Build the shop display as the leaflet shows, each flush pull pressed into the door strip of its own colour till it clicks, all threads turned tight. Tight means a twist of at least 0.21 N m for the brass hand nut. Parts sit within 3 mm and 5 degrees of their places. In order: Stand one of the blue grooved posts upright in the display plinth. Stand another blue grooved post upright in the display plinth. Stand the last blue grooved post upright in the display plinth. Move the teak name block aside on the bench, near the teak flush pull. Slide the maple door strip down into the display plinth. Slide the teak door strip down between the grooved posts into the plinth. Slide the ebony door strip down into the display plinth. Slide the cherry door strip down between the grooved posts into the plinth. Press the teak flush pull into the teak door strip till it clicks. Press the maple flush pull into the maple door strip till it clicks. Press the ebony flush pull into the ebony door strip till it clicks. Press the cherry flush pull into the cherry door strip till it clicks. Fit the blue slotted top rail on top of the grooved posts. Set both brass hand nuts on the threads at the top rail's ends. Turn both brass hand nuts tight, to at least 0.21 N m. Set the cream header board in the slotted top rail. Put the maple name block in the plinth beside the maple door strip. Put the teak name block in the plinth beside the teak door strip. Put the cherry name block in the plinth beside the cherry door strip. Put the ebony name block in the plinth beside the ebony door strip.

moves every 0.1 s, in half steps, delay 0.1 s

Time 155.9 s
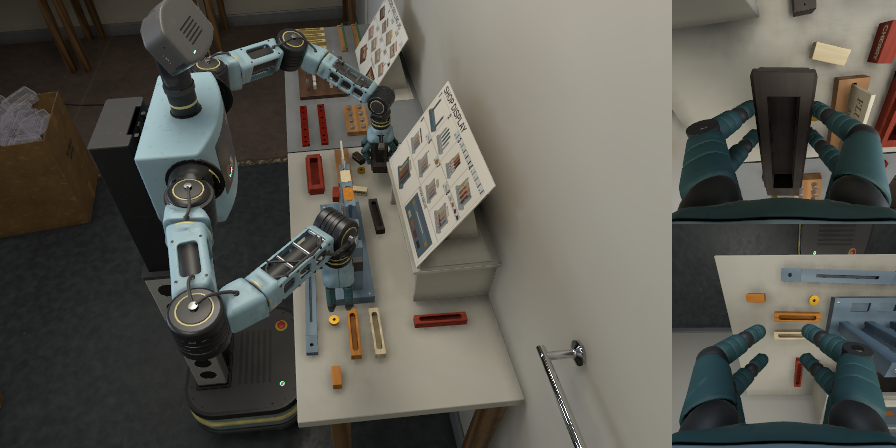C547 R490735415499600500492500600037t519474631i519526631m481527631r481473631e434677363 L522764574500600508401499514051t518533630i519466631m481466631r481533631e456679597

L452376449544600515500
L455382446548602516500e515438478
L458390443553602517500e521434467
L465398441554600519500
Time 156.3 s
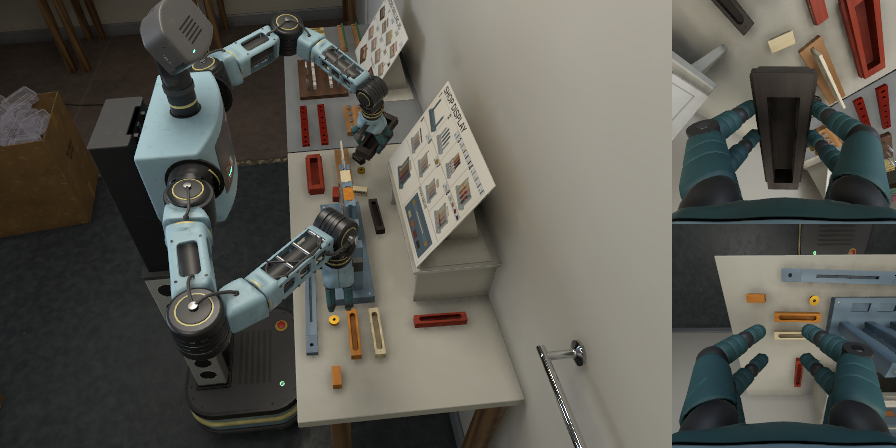C547 R490735415499600500492500600037t519474631i519526631m481527631r481473631e434678363 L515743566505595532425482564051t518533630i519466631m481466631r481533631e457668595

L470406441554596519500
L478418445553588517500
L485434452548578519500
L491452461540562516500
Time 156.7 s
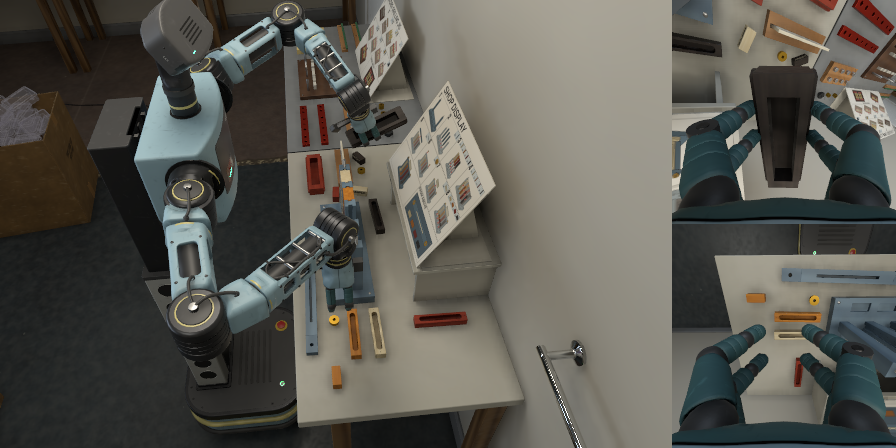C547 R490735414499600500492500600037t519474631i519526631m481527631r481473631e434678363 L511727556521582553472453584051t518533630i519466631m481466631r481533631e461659588

L497466472530546512500e516470460
L497482483519526507500
L497490494509512503500
hold
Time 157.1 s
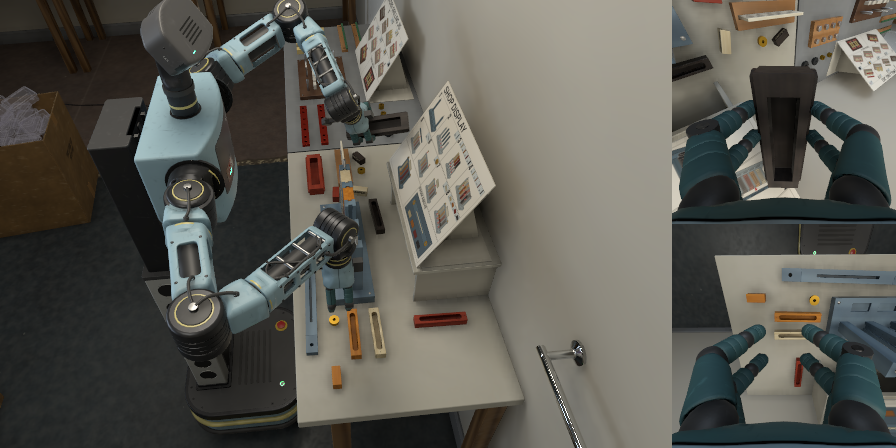C547 R490735414499600500492500600037t519474631i519526631m481527631r481473631e434678363 L511721552530574560497438578051t518533630i519466631m481466631r481533631e463655583

hold
hold
hold
hold
B496498500
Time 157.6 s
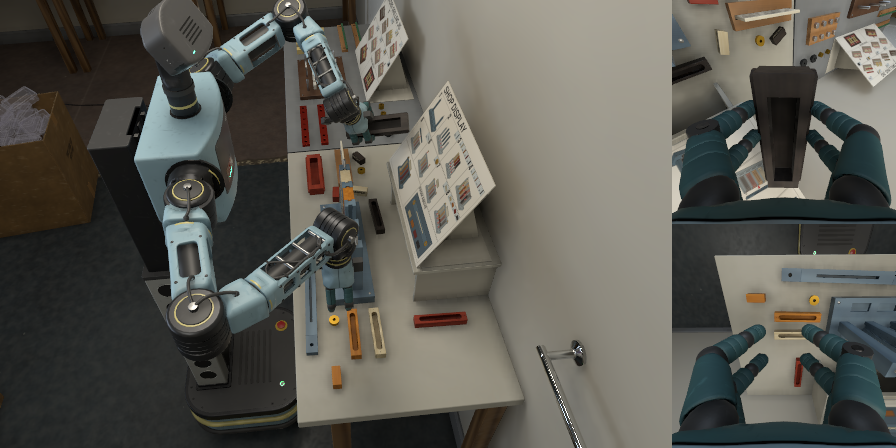C547 R490735415499600500492500600037t519474631i519526631m481527631r481473631e434678363 L511721552530574560498437578051t518533630i519466631m481466631r481533631e463655583

B486493500
B472486500
B459480500
L486492492 B451477500
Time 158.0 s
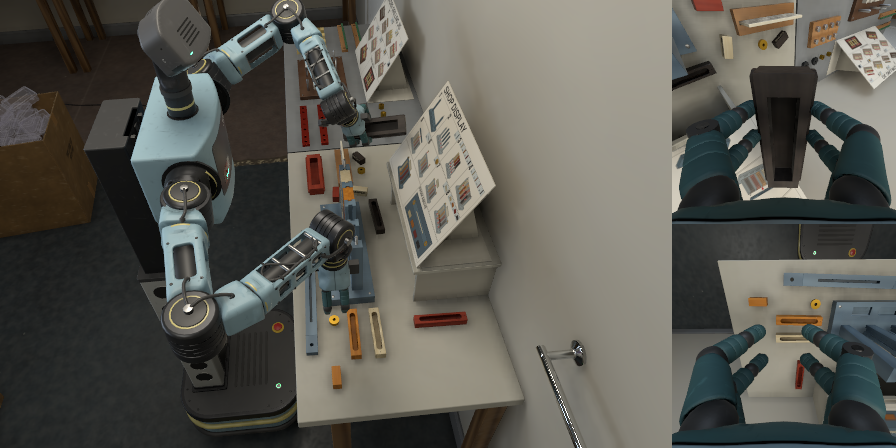C547 R481735410499600499492501600037t519474631i519526631m481527631r481473631e423678357 L502722547530574560498438578051t518533630i519466631m481466631r481533631e453654578

B450476501
B455478501
B465483500
B480491500
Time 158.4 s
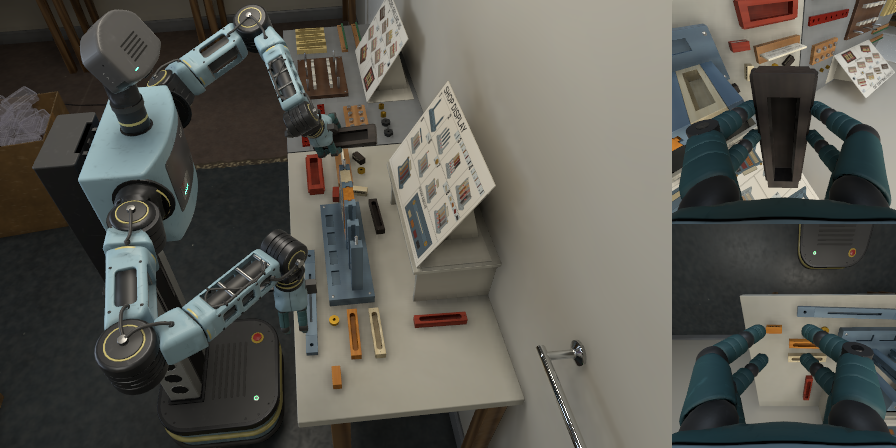C547 R463735399500600500491500600037t519474631i519526631m481527631r481473631e407678347 L483720536531573561497437578051t518533630i519466631m481466631r481533631e435655567

hold
hold
hold
hold
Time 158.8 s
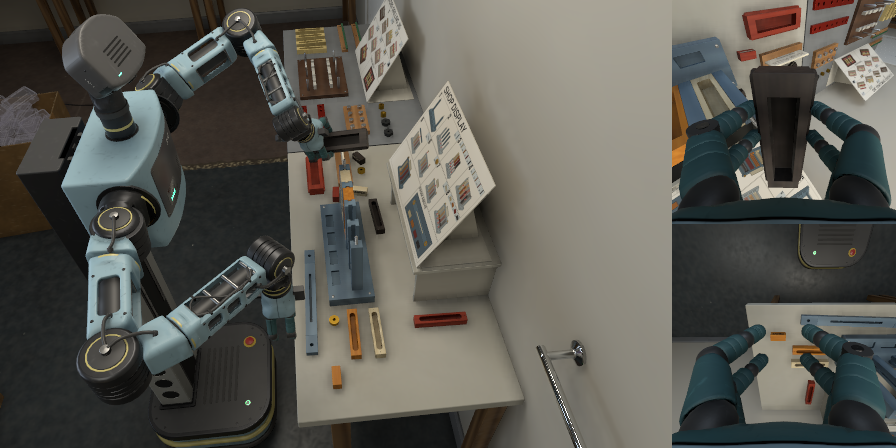C547 R462735399499600499491501600037t519474631i519526631m481527631r481473631e406678346 L483722536530574560498438578051t518533630i519466631m481466631r481533631e433655567

hold
hold
Lt500477495
hold
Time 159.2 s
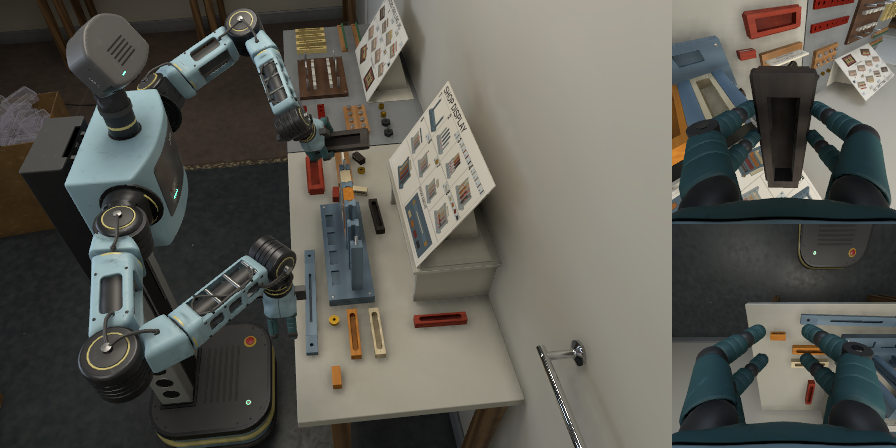C547 R461735397500600500491500600037t519474631i519526631m481527631r481473631e405678346 L481721535530574560498437578051t518533630i519466631m481466631r481533631e433655567

hold
hold
hold
hold
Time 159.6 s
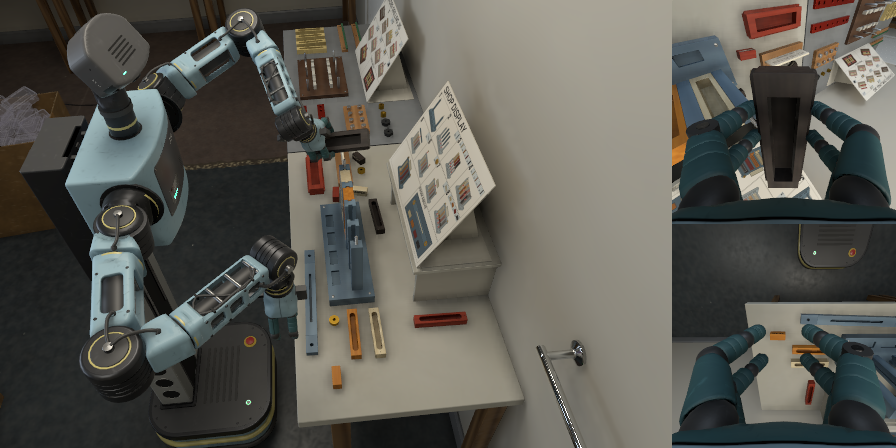C547 R461735398499600500491500600037t519474631i519526631m481527631r481473631e405678346 L482721535530574560498437578051t518533630i519466631m481466631r481533631e433655567

R509488514500486500500t500497500i500503500m500502500r500497500 L501494490509514503500
R525476526503470500500 L507492479517530508500
R545460546503448500500t500498500m500502500r500498500 L512486462530550512500
R561446561504432498500 L516482446543564516500
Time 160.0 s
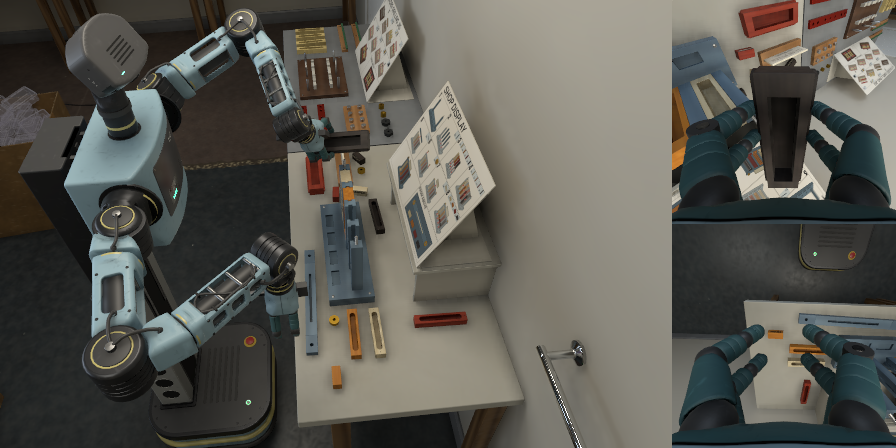C547 R463733400499600500481500598041t519471631i519528631m481528631r481471631e411678347 L483720533534571561507433574051t518533630i519466631m481466631r481533631e435653563

R574432576503414500500 L520476433554576516500
R583422587504402501500 L522472425563582516500e519466416
R587414594503396500500 L525470416570582514500
R587412597504394498500e614468592 L525470413574580513500
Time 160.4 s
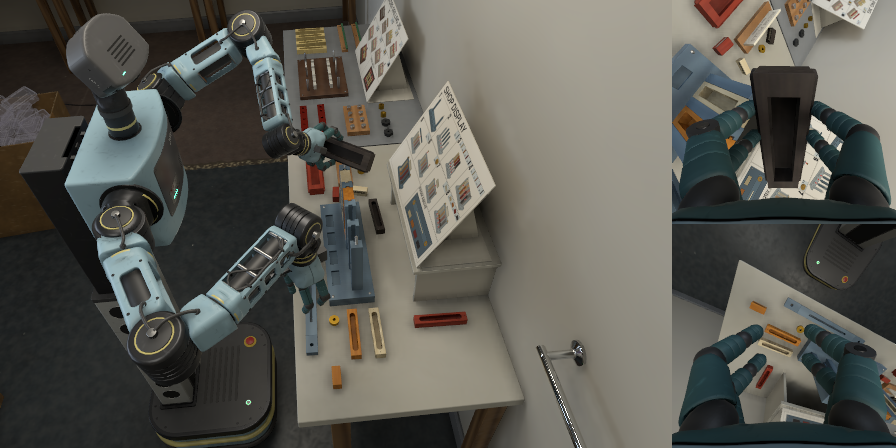C547 R477721413497600502435497576042t519471631i519529631m481529631r481471631e430677358 L487716521556555562541417537051t518533630i519466631m481466631r481533631e439648550

R586410596503396497500 L525470408578578508500
R584412594501400496500 L523470403581576505500
R577420587500414494500 L522472399584572502500
R568432579498428493500e554448599 L520474398586568500500
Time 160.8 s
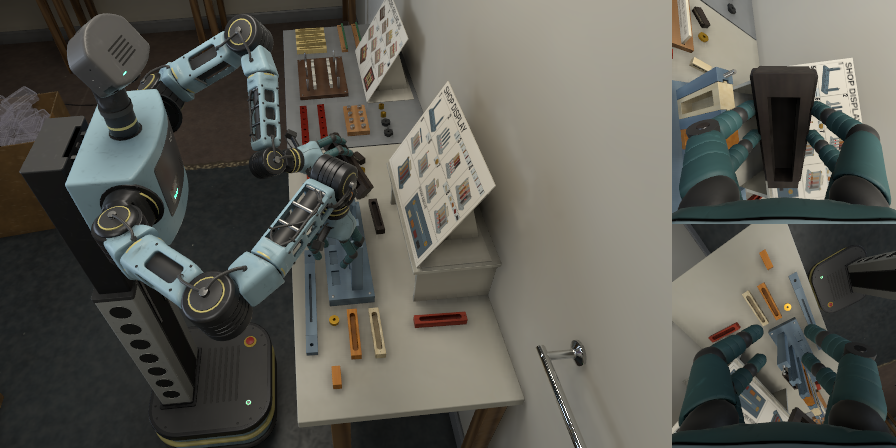C547 R492706429496600502403496524042t519471631i519529631m481529631r481471631e446670376 L493711504580532551550417474051t518533630i519466631m481466631r481533631e439643532

R555448564498448493500e537450583 L518480398588562498500
R542460549500464492500 L513484402586556497500e490502421
R525476529 L509490412578548497500e502516452
R509488514500492494500 L505496425569540497500e511528477
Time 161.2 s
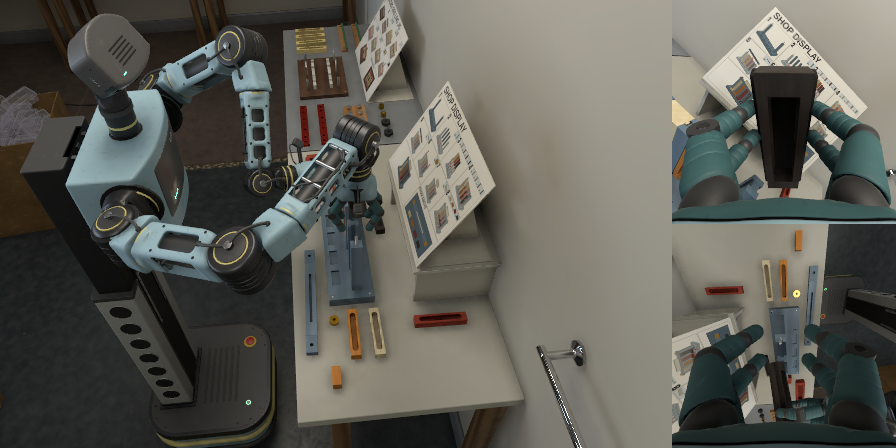C547 R502697440498600500400498493042t519471631i519529631m481529631r481471631e451663388 L497707486595511530531445422051t518533630i519466631m481466631r481533631e438643518

R502496504 L504500440556532496500e514528488
L503502453547524498500e511524494
L502502460538520498500e511522500
L501502467532516498500e510520501
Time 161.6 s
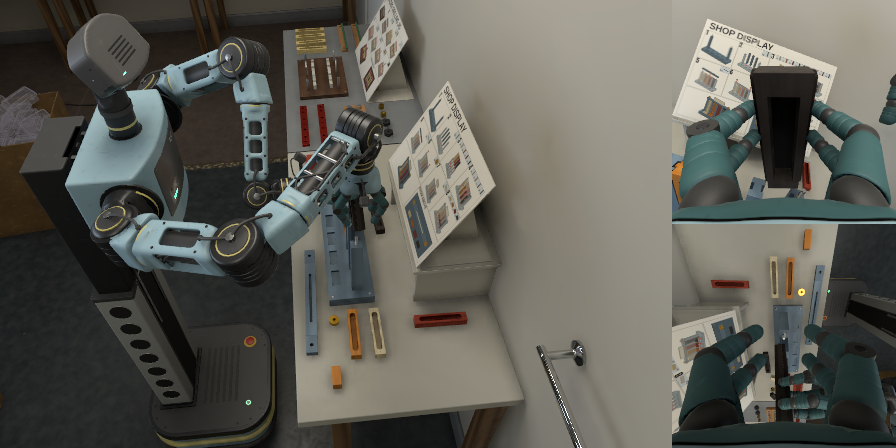C547 R503697441500600500400500491042t519471631i519529631m481529631r481471631e452663388 L498707474599502513513479403051t518533630i519466631m481466631r481533631e439647516

L500502480521512498500e509514503
hold
L497498500
hold
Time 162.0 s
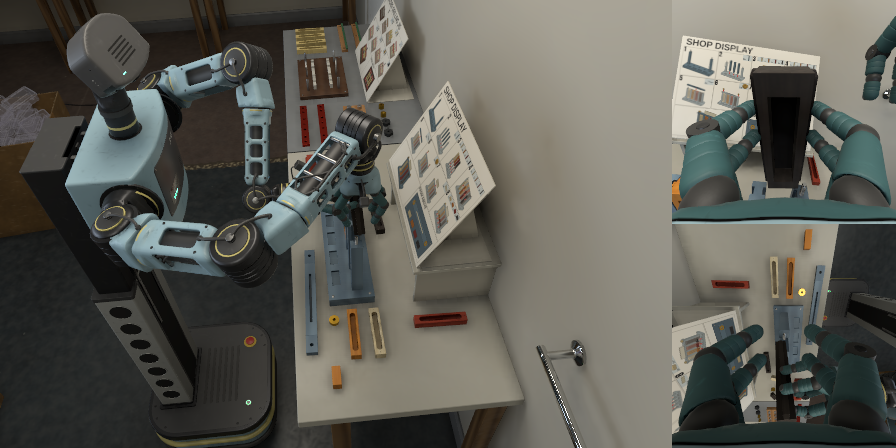C547 R503697441500600500400500491042t519471631i519529631m481529631r481471631e451663388 L499707471600500508508488401051t518533630i519466631m481466631r481533631e440649516

hold
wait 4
R497498506
L496498504
hold
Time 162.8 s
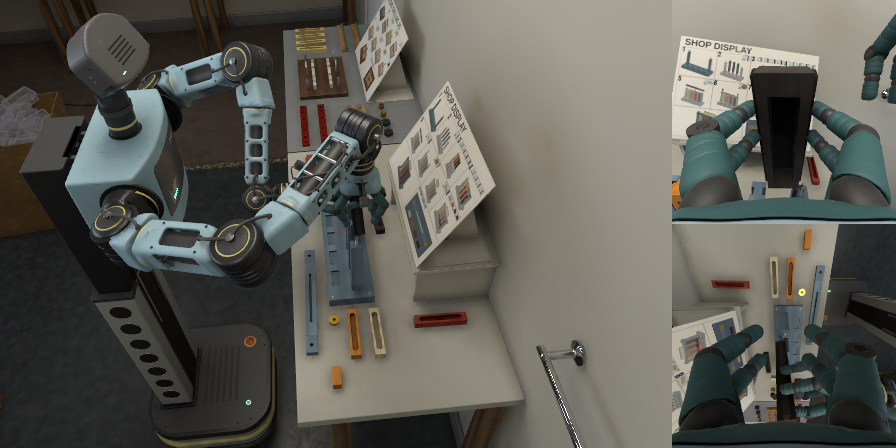C547 R503697441500600500400500491042t519471631i519529631m481529631r481471631e452663388 L499707471600500508508488401051t518533630i519466631m481466631r481533631e440649516

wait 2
L499498501
hold
L499500501500500506500e503502511
L496500502499502510500e506504523
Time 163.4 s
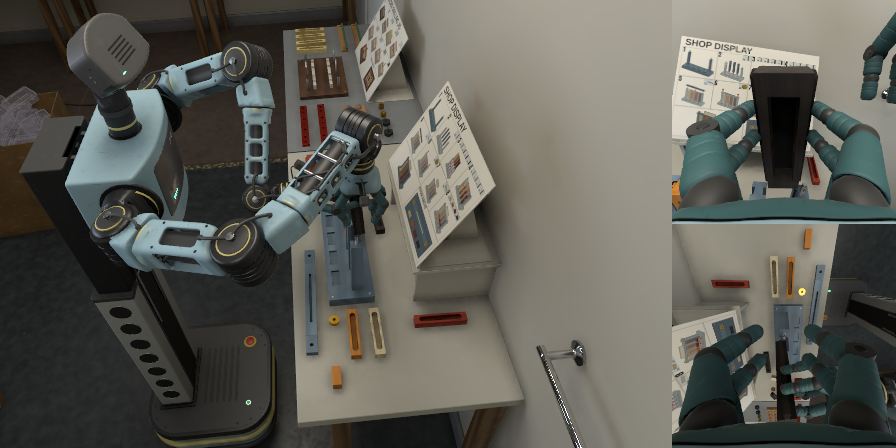C547 R503697441500600500400500491042t519471631i519529631m481529631r481471631e452663388 L499707471600501508508488401051t518533630i519466631m481466631r481533631e440648516

L496506502499502513500
L496514502499502510500e512516525
L499518501
L499520501500500503500
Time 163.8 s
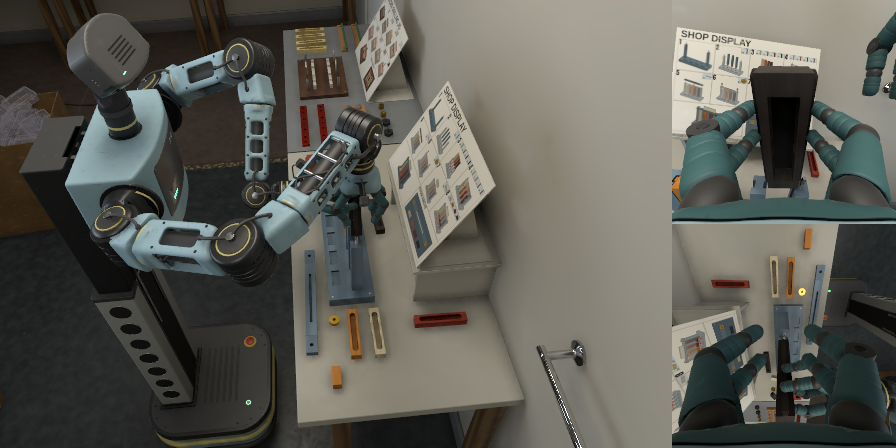C547 R503696441500600500400500491042t519471631i519529631m481529631r481471631e452663388 L498709471599507507508488401051t518533630i519466631m481466631r481533631e442650520

L499516504
L496512507
L496508507
L496506507503500500500
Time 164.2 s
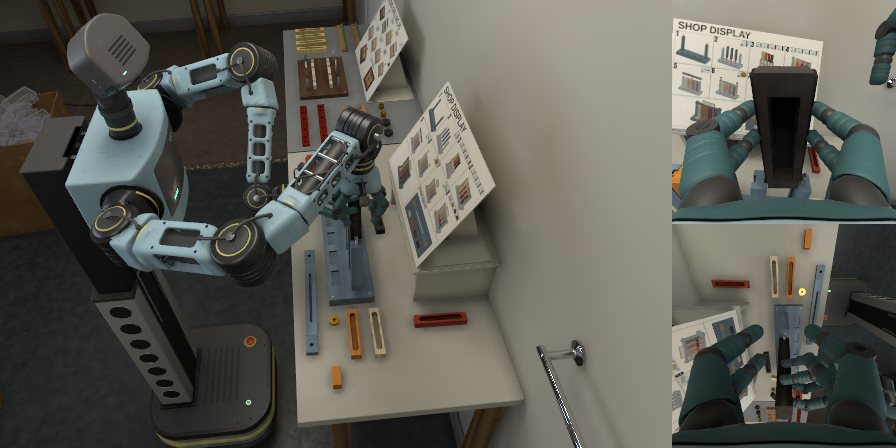C547 R503696441500600500400500491042t519471631i519529631m481529631r481471631e452663388 L498712472599508507508488401051t518533630i519466631m481466631r481533631e443652520

L497508500506500500500
L497508494510500501500e506516497
L498510487511500500500e508522500
L500508486513500501500e508526500
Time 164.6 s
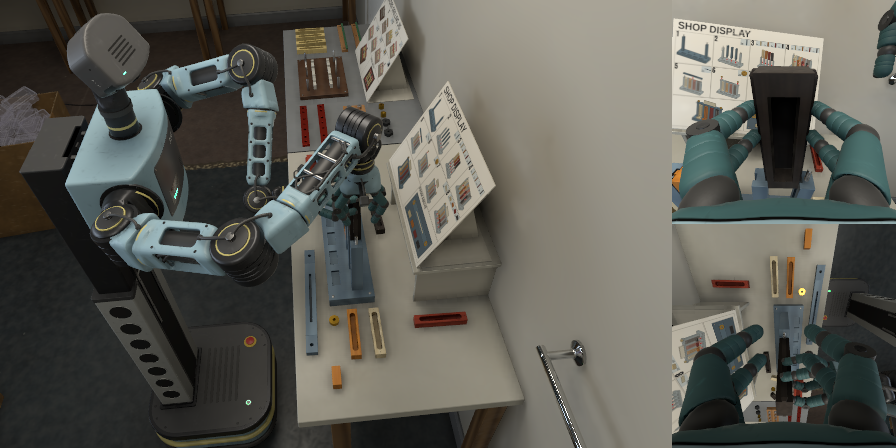C547 R503696441500600500400500491042t519471631i519529631m481529631r481471631e452663388 L498713471599508508508492401051t518533630i519466631m481466631r481533631e443654519

L500510486513502501500e507524496
L498510487511502500500e506520494
L497512492e507524498
L497514497503500500500e507524501
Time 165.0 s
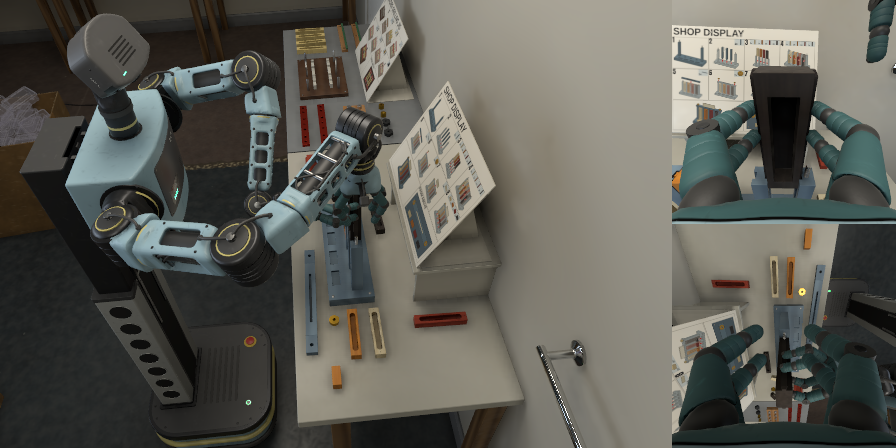C547 R503696441500600500400500491042t519471631i519529631m481529631r481471631e452663388 L499715468599508508508499400051t518533630i519466631m481466631r481533631e444658518

Le506518506
hold
hold
hold
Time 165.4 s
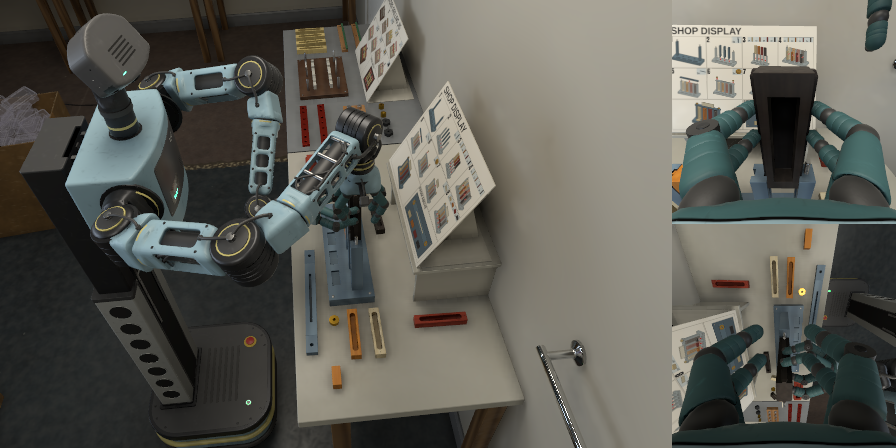C547 R503697441500600500400500491042t519471631i519529631m481529631r481471631e452663388 L499717468599508508508500400051t518533630i519466631m481466631r481533631e445660519

hold
hold
Lt500477495i500540484m500539485r500461485
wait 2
R496500510
R495502520
R494508541500502500500
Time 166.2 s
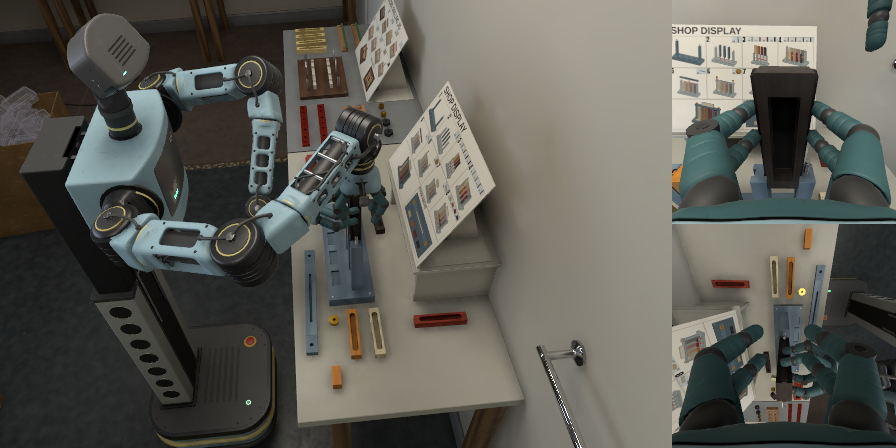C547 R503697442500600500400500491042t519471631i519529631m481529631r481471631e452663389 L499717468599508508508500400051t518534631i519466631m481466631r481533631e445660519

R493512560
R492516575
R490518582
R490518582500500500500
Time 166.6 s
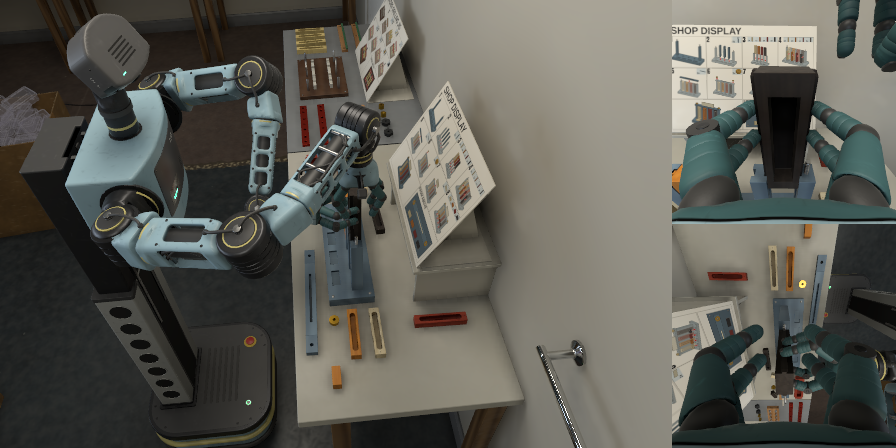C547 R502699452500600500400500492042t519471631i519529631m481529631r481471631e454664396 L499717468599508508508500400051t518534631i519466631m481466631r481533631e445660519

R490518577
R491514564
R491512553
R494508538
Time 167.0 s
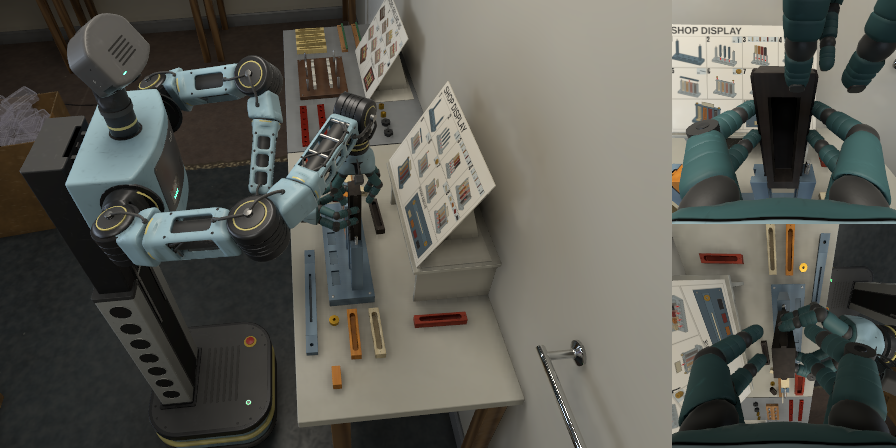C547 R501702464499600500400499492042t519471631i519529631m481529631r481471631e456665405 L499717468599508508508500400051t518534631i519466631m481466631r481533631e445660519

R494506527
hold
R497500506
hold
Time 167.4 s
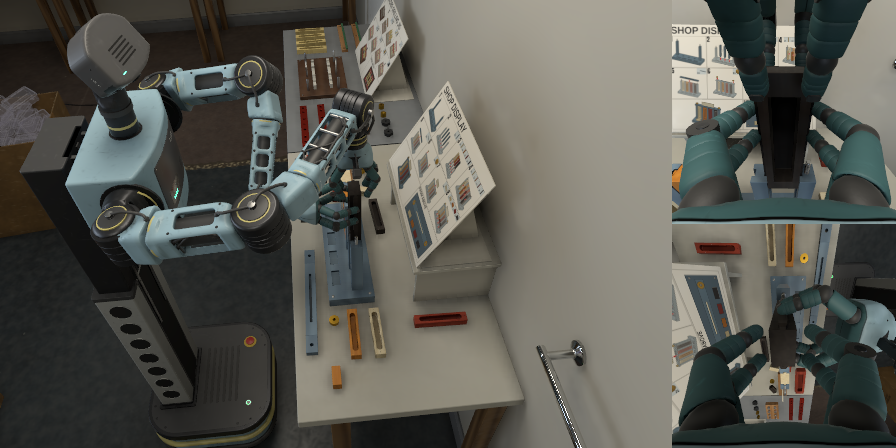C547 R500703468500600500400500492042t519471631i519529631m481529631r481471631e457665408 L499717468599508508508500400051t518534631i519466631m481466631r481533631e445660519

Rt500506500i500494500m500494500r500506500
Rt500502500i500497500m500497500r500503500
Rt500509498i500485496m500485496r500515496
Rt500505500i500495500m500495500r500505500
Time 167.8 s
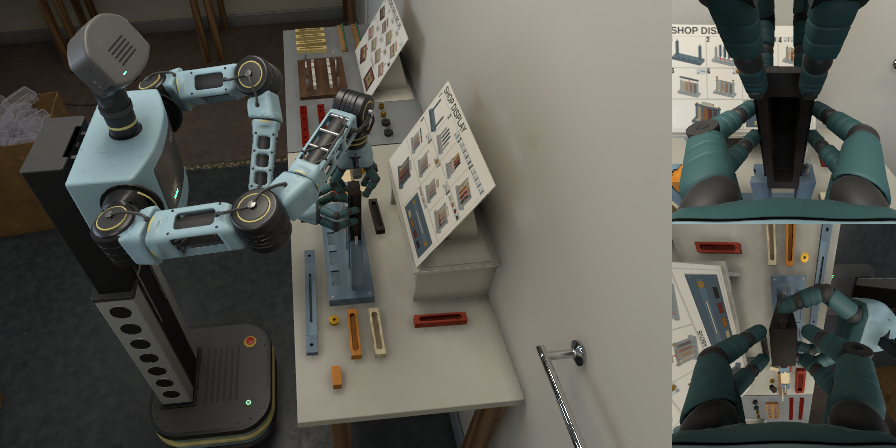C547 R500703468500600500400500492033t519475631i519524631m481524631r481476631e457665408 L499717468599508508508500400051t518534631i519466631m481466631r481533631e445660519

Ri500496500m500496500r500504500
Rt500499501i500502501m500501501r500499501
Rt500507498i500487496m500487496r500513496
R496500502t500516494i500474489m500474489r500526489
Rt500521490i500468483m500467483r500533483
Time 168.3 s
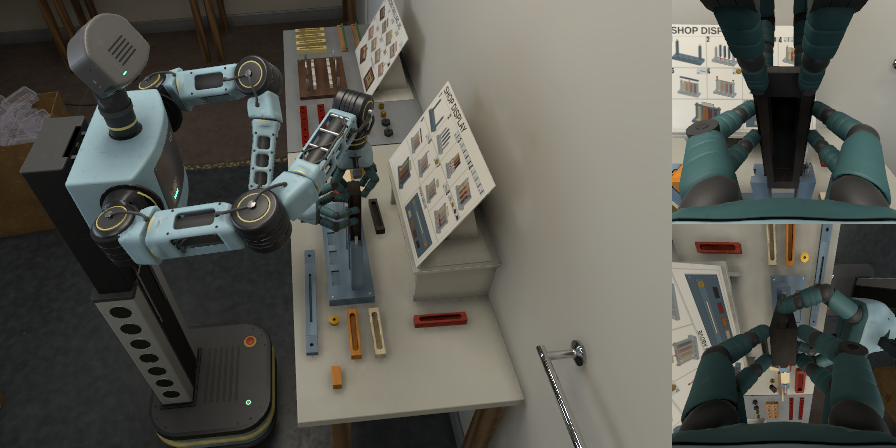C547 R500703468500600500400500492022t519480630i519518630m481519630r481480630e457665408 L499717468599508508508500400051t518534631i519466631m481466631r481533631e445660519

Rt500520491i500470484m500469484
hold
Rr500531484
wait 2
Lt500488498i500521495m500521495r500479495
Lt500501500i500501500m500501500r500501500
Lt500502500i500498500m500498500r500502500
Lt500504500i500496500m500496500r500504500
Lt500507500i500493500m500492500r500507500
Lt500508500i500492500m500492500r500508500
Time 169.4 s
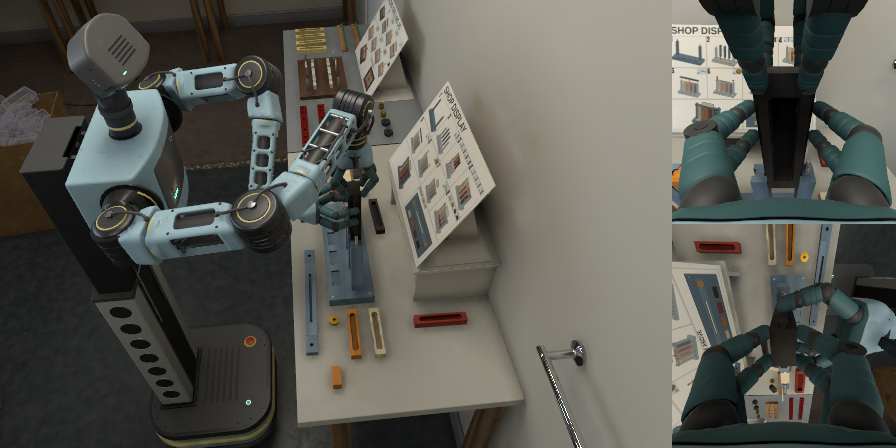C547 R500703469500600500400500492022t519481630i519518630m481518630r481481630e457665408 L499717468599508508508500400060t518538631i519462631m481462631r481538631e445660519

Lt500505500i500495500m500495500r500505500
Li500498500
hold
L497500500
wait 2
R497500500e500494503 L483498500
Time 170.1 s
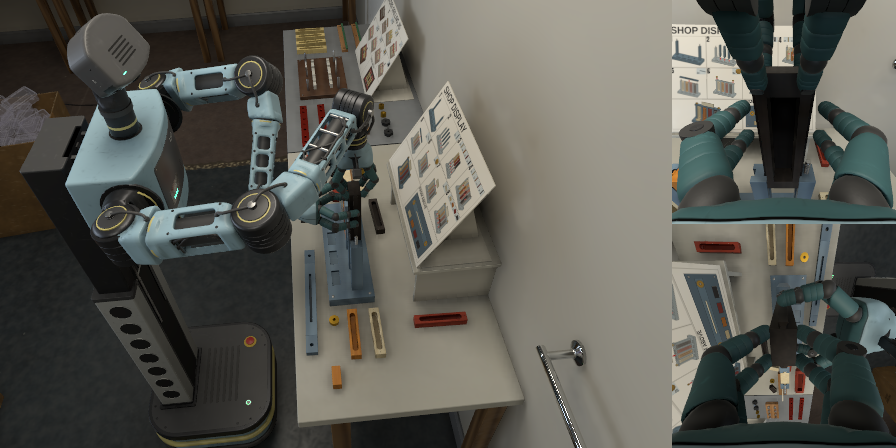C547 R500703468500600500400500492022t519481630i519518630m481518630r481481630e457665408 L499717468599508508508500400070t518543631i519457631m481457631r481543631e445660519

R497506500 L458496498
R497516500 L426492496
R497528500 L398490494
R497544500 L394492501496500507500
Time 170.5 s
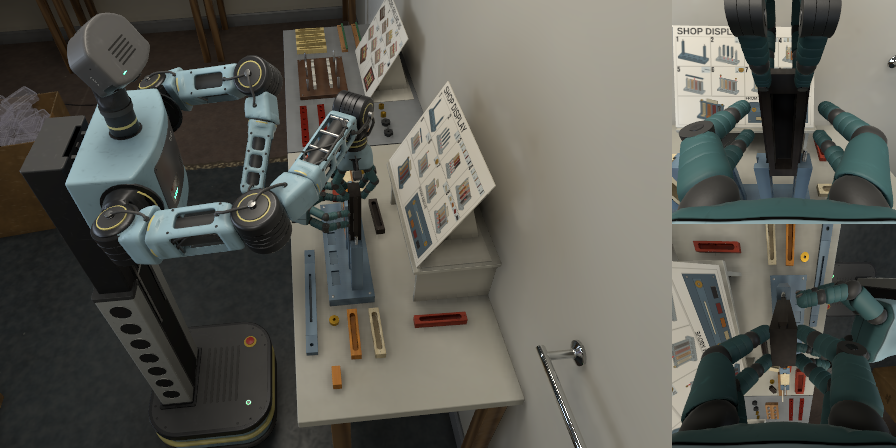C547 R500706468500600500400500492022t519481630i519518630m481518630r481481630e457666407 L489716467599508507508500400070t518543631i519457631m481457631r481543631e445659518

R497560500 L403498515485498522500
R497572500 L423506543467488535500
R496580502 L439514575447470546500e507492585
R497584503 L454520600436450549500e496468585
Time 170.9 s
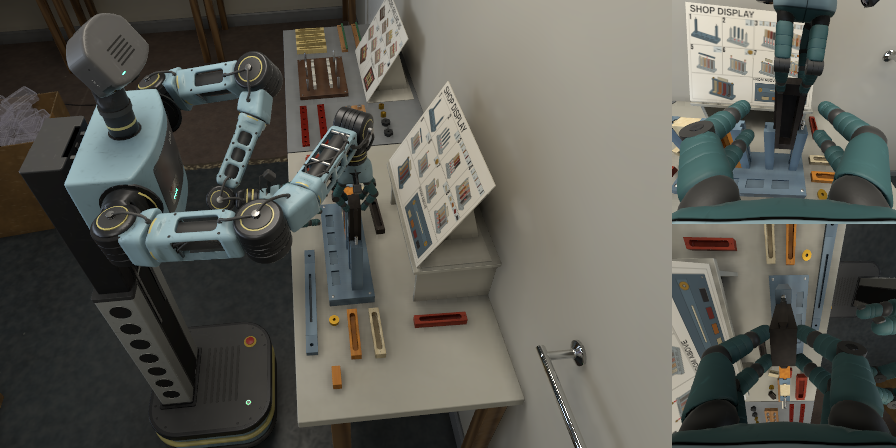C547 R500718468499600500400499492022t519481630i519518630m481518630r481481630e457671406 L474718473596526510514485402070t518543631i519457631m481457631r481543631e446659525

R496584502 L464524615432430548500e486452584
R497584500 L467524621433416544500e481456587
R496584499 L470524624436406538500e480478599
R497578500 L472524622440400534500
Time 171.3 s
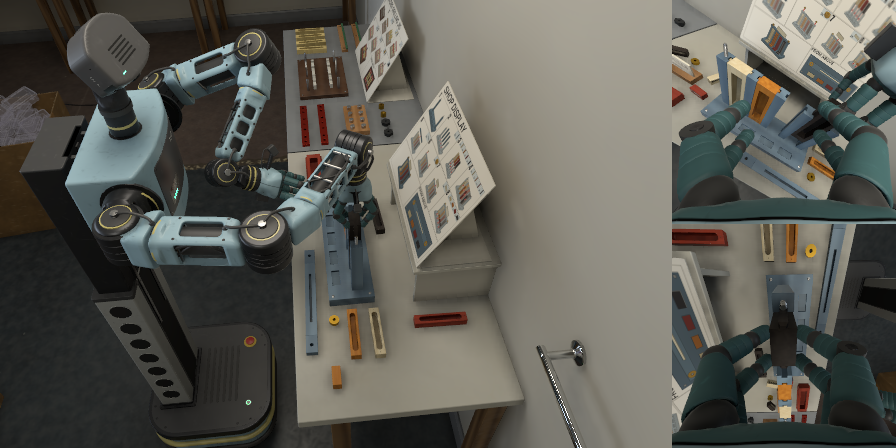C547 R500733468499600500400499492022t519481630i519518630m481518630r481481630e457678405 L468723494575558531559460430070t518543631i519457631m481457631r481543631e443652540

R497562500 L472524622444396529500
R499544501e500514506 L469524619448394525500
R497528500t500518492i500470484m500469483 L466522620450394521500
R497514500 L464522615451392517500
